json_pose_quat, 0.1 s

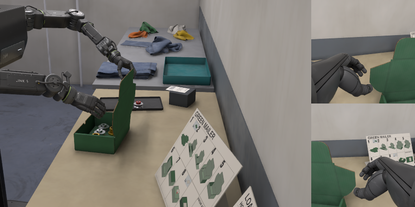R 567 -210 230, 21 64 -74, 97 -24 7, 29, tips 13 19 104, 18 60 105, 3 60 105, -11 60 102, -23 63 92. L 568 210 230, 20 -64 -74, -97 -23 -7, 29, tips 13 -19 105, 18 -60 106, 3 -60 105, -10 -60 102, -23 -63 92. Base. Camera 1028 -1540 787, -17 92 -36, 98 19 2
{"right": {"position": [0.567, -0.210, 0.230], "rotation": [0.198, -0.726, -0.585, -0.303], "gripper": 0.029, "thumb": [0.013, 0.019, 0.104], "index": [0.018, 0.060, 0.105], "middle": [0.003, 0.060, 0.105], "ring": [-0.011, 0.060, 0.102], "little": [-0.023, 0.063, 0.092]}, "left": {"position": [0.568, 0.210, 0.230], "rotation": [0.197, 0.725, -0.588, 0.300], "gripper": 0.029, "thumb": [0.013, -0.019, 0.105], "index": [0.018, -0.060, 0.106], "middle": [0.003, -0.060, 0.105], "ring": [-0.010, -0.060, 0.102], "little": [-0.023, -0.063, 0.092]}, "base": [0.000, 0.000, 0.000]}

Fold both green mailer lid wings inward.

{"right": {"position": [0.593, -0.204, 0.234], "rotation": [0.234, -0.750, -0.514, -0.345], "thumb": [0.013, 0.018, 0.105], "index": [0.017, 0.060, 0.106]}, "left": {"position": [0.595, 0.204, 0.234], "rotation": [0.233, 0.747, -0.517, 0.346], "thumb": [0.012, -0.019, 0.104], "middle": [0.003, -0.060, 0.106]}}
